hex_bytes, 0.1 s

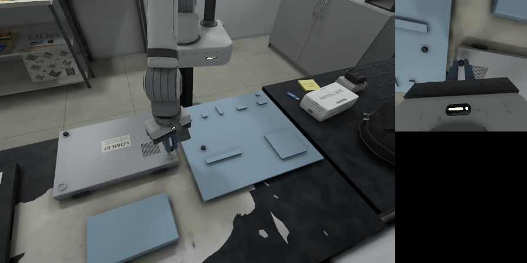R -62 472 343, 0 100 0, -81 0 -58, 14. Base. Camera 536, 3 76 65, 100 -3 0

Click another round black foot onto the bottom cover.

81A81C823800800800EEB800800800
